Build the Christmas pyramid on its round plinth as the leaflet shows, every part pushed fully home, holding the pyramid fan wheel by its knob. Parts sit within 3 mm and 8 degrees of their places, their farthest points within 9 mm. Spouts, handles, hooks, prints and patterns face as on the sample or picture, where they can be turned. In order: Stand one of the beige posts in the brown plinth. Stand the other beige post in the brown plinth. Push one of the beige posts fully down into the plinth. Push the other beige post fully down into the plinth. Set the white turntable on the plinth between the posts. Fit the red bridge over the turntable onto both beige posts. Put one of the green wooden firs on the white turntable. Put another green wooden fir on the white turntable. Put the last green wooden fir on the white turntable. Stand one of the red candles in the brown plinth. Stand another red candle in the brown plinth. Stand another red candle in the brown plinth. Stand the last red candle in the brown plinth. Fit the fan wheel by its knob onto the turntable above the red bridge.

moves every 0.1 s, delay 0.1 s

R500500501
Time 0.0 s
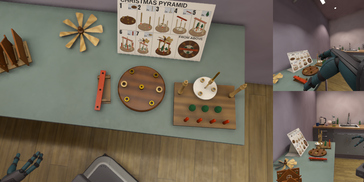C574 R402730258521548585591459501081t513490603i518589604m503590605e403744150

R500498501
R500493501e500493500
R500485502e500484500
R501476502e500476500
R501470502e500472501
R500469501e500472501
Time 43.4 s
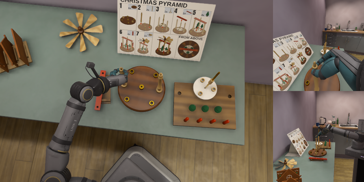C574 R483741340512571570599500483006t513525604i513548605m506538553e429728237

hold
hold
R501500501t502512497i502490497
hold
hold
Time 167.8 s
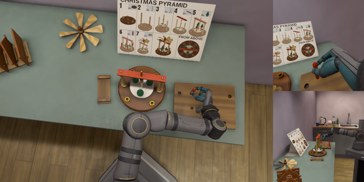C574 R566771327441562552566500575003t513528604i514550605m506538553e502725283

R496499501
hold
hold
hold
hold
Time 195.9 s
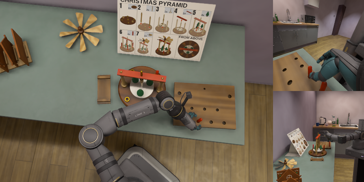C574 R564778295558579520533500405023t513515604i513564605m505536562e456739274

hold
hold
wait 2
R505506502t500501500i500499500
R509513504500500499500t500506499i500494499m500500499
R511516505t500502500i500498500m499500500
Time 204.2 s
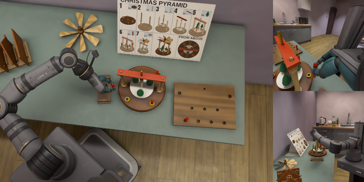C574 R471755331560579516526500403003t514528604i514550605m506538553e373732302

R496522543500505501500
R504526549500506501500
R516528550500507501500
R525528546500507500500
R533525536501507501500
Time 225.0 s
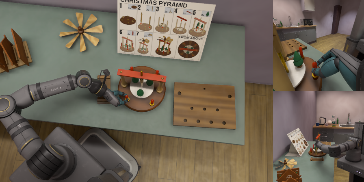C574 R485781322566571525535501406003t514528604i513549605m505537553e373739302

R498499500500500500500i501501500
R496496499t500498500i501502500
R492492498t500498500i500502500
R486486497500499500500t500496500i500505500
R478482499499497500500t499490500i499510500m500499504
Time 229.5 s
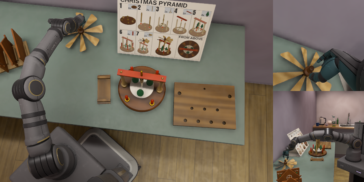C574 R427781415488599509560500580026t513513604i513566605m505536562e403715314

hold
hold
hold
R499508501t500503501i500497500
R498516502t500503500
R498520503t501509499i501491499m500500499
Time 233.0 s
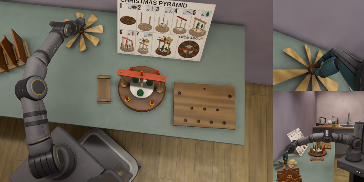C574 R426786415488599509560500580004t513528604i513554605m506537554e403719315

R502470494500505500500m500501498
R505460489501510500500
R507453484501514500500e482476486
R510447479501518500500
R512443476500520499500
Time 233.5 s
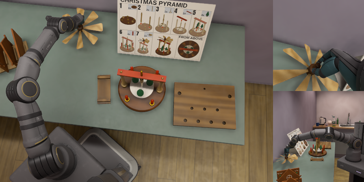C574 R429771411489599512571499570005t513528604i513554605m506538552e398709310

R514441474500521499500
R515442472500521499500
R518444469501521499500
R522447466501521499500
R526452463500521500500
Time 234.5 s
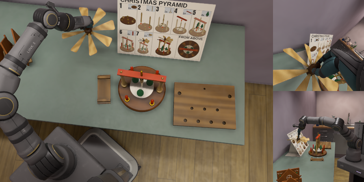C574 R452728379500598518599497516005t513528604i513554605m506538552e393691294

R541477454500515500500e502487487
R542479454500514499500
R543481455500513499500
R544482455500512499500
R545483456500512500500
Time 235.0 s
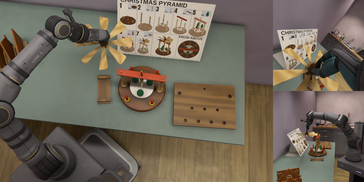C574 R471720359504598519600497496005t513528604i513554605m506538552e394685288

R546483456499511500500
R546485458500509500500
R547487460500508499500
R546492465500507499500
R543496470500506499500
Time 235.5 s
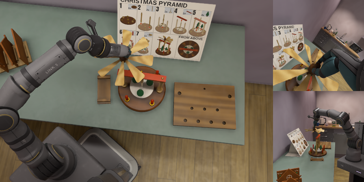C574 R489715344506598518599497484005t513528604i513554605m506538552e401681285

R537504476500505500500
R529510481
R519515488500502500500
R511516494
R504511499500501499500
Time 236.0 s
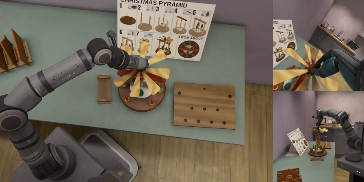C574 R502719336507598518598497480005t513528604i513554605m506538552e407680286

R501506500
hold
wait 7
R499500501
R499501502
R500503502
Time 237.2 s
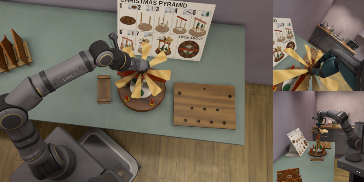C574 R502721336508598518598496479005t513528604i513554605m506538552e407680287

R500503502
R500503501
R499503501t500511497i502488496
R499503500
R499504500
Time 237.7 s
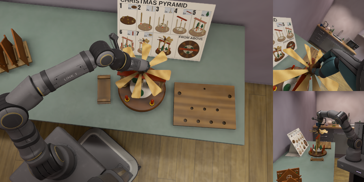C574 R502722336508598518598496479005t512528604i513553605m506538552e407681288

R499504500
R499504501
R499503501
hold
hold
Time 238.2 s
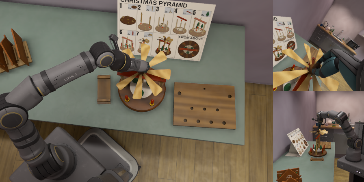C574 R502723336508598518598496479005t512528605i513553605m506538552e406681288

Rt502513496
hold
hold
R500501500500501502500t502515495i502487496
R501502500501502505500
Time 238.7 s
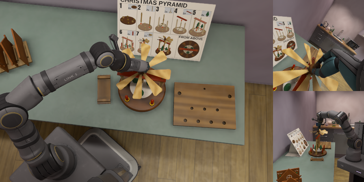C574 R502724336507598518598497479005t512528605i513553605m506538552e407681288

R502504500501503506500
R502505500i502486495
R500507501
R499507501
R499508501
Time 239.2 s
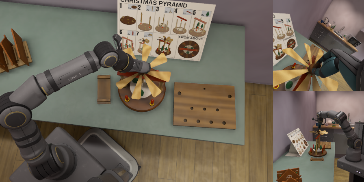C574 R503725336502598519597502476005t512528604i513553605m506538552e409681289

R499507502
R499508501
R500508501
R500508501
R500508501
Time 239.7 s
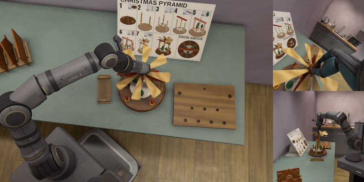C574 R503728336503598519597502476005t512528604i513553605m506538552e409681289

R499508501
R499509501
R499510502
hold
R499500502
hold
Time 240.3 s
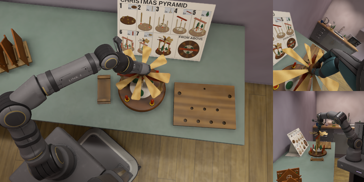C574 R503728336503598519597502476005t513527605i513552604m506538552e409681289

hold
hold
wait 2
R500501502500499500500
R500501503500498500500i502488497
R501500504500496500500
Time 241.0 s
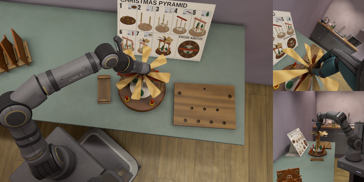C574 R503728336502598519597502477005t513528605i513553605m506538552e409681289

R502500504500496500500
R502500504500496500500
R502500504500496500500
R501500504
hold
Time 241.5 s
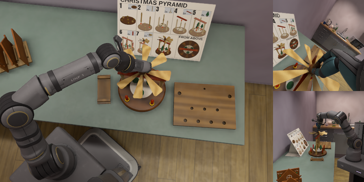C574 R504728338501598519598502483005t513528605i513553605m506538552e411681288

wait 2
R500500501500499500500
R500501502
hold
R500500502500499500500
Rt501514496i502487496
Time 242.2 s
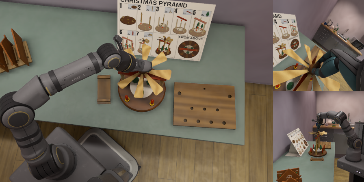C574 R504728338501598519599502484005t513528605i513553605m506538552e411681289

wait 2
Rt501507498i501494498
Rt500500499i501500500
R499499501t500499500i500501500
R499497500t500499500i500502500
R499493500t500498500
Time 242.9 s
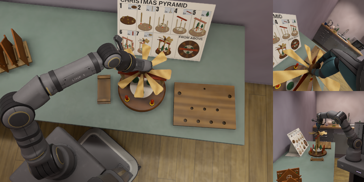C574 R504728338501598519599502484008t512526605i513555605m506538552e411681288

R499488499t500498500i500502500
R499479500t500491500i500508500m500499504
R498473503502500500500t501486500i500513500m500500505
R495473518506500498500m500500506
R491479533511500497500t500492500i500506500m500500505
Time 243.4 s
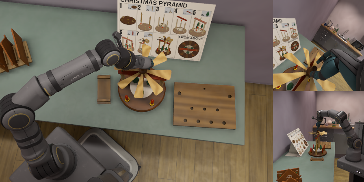C574 R503718341502597523599502484027t513513605i513567605m506537558e412680287

R487486545515500497500m500500504
R486490547517500497500m500499503
R488492543516500496500
R490493537514500496500m500500502
R491495530512500497500
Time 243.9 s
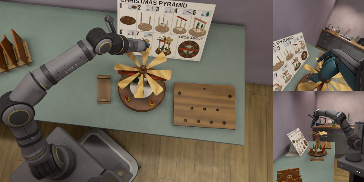C574 R499714360507590544599500485029t513510605i513568605m506536562e410682290

R493496523509500498500
R496498514
hold
R499499502501500500500
hold
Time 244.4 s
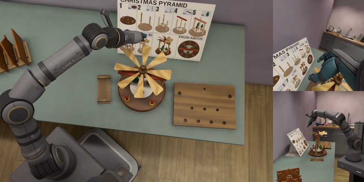C574 R497713365508587549599500485030t513510605i513568605m506537563e409683291

hold
hold
hold
hold
hold
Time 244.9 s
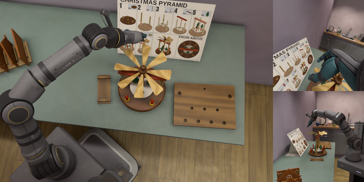C574 R497713365508587549599500485030t513510605i513568605m506537563e409683291

hold
hold
hold
hold
hold
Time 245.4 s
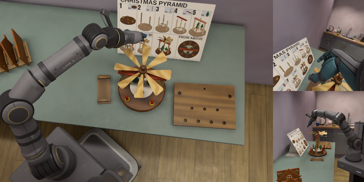C574 R497713365508587549599500485030t513510605i513568605m506537563e409683291

done
